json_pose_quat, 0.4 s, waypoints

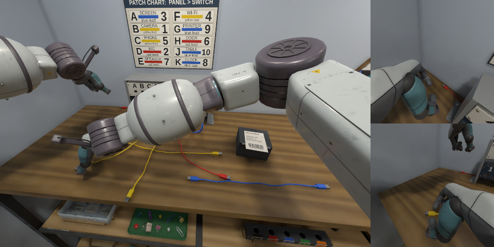R 656 330 39, -15 52 -84, 96 27 0, 14, tips 24 34 133, 26 83 135, 9 54 93. L 977 319 186, 42 -36 -83, -65 -76 0, 14, tips 24 -34 133, 26 -82 135, 9 -54 93. Base. Head -5 34. Camera 262 -8 460, 83 -7 -56, -9 -100 0
{"right": {"position": [0.656, 0.330, 0.039], "rotation": [0.225, -0.578, -0.765, -0.172], "gripper": 0.014, "thumb": [0.024, 0.034, 0.133], "index": [0.026, 0.083, 0.135], "middle": [0.009, 0.054, 0.093]}, "left": {"position": [0.977, 0.319, 0.186], "rotation": [0.102, 0.897, -0.331, 0.273], "gripper": 0.014, "thumb": [0.024, -0.034, 0.133], "index": [0.026, -0.082, 0.135], "middle": [0.009, -0.054, 0.093]}, "base": [0.000, 0.000, 0.000], "head": [-0.086, 0.592]}

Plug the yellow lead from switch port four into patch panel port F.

{"right": {"position": [0.681, 0.342, 0.002], "rotation": [0.226, -0.572, -0.770, -0.170], "thumb": [0.024, 0.033, 0.133], "index": [0.025, 0.083, 0.135]}, "left": {"position": [0.978, 0.320, 0.186], "middle": [0.009, -0.055, 0.093]}, "head": [-0.085, 0.592]}
